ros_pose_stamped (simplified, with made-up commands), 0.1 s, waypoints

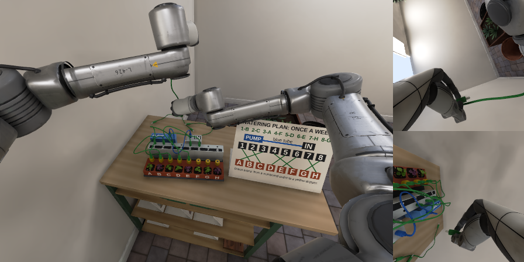R 744 -161 272, 74 -15 -66, 20 98 0, 0, tips 17 38 134, 17 61 135, 7 47 70, -11 45 61. L 748 -161 559, 89 25 -37, -28 96 -4, 0, tips 18 -39 121, 19 -61 123, 7 -49 67, -11 -47 60. Base. Head -19 42. Camera 136 -29 715, 70 -24 -67, -32 -95 0
right_pose: {position: {x: 0.7445, y: -0.1608, z: 0.2715}, orientation: {x: 0.090, y: 0.907, z: -0.041, w: 0.410}}
right_gripper: {position: 0.0000}
right_thumb: {thumb_x: 0.0165, thumb_y: 0.0382, thumb_z: 0.1342}
right_index: {index_x: 0.0174, index_y: 0.0610, index_z: 0.1355}
right_middle: {middle_x: 0.0072, middle_y: 0.0474, middle_z: 0.0696}
right_ring: {ring_x: -0.0107, ring_y: 0.0452, ring_z: 0.0609}
left_pose: {position: {x: 0.7483, y: -0.1614, z: 0.5592}, orientation: {x: -0.130, y: 0.818, z: 0.064, w: 0.556}}
left_gripper: {position: 0.0000}
left_thumb: {thumb_x: 0.0178, thumb_y: -0.0389, thumb_z: 0.1215}
left_index: {index_x: 0.0193, index_y: -0.0607, index_z: 0.1232}
left_middle: {middle_x: 0.0072, middle_y: -0.0487, middle_z: 0.0670}
left_ring: {ring_x: -0.0108, ring_y: -0.0473, ring_z: 0.0599}
base: {forward: 0.0000, left: 0.0000, turn_left: 0.000}
head: {pan: -0.328, tilt: 0.732}

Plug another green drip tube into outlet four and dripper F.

right_pose: {position: {x: 0.7084, y: -0.1494, z: 0.2338}, orientation: {x: 0.074, y: 0.907, z: -0.026, w: 0.414}}
right_thumb: {thumb_x: 0.0195, thumb_y: 0.0662, thumb_z: 0.1222}
right_index: {index_x: 0.0222, index_y: 0.0350, index_z: 0.1234}
right_middle: {middle_x: 0.0072, middle_y: 0.0483, middle_z: 0.0675}
right_ring: {ring_x: -0.0108, ring_y: 0.0472, ring_z: 0.0600}
left_pose: {position: {x: 0.7323, y: -0.1563, z: 0.4870}, orientation: {x: -0.160, y: 0.818, z: 0.081, w: 0.546}}
left_thumb: {thumb_x: 0.0178, thumb_y: -0.0549, thumb_z: 0.1145}
left_index: {index_x: 0.0212, index_y: -0.0477, index_z: 0.1161}
left_middle: {middle_x: 0.0072, middle_y: -0.0487, middle_z: 0.0671}
left_ring: {ring_x: -0.0108, ring_y: -0.0473, ring_z: 0.0600}
head: {pan: -0.326, tilt: 0.732}
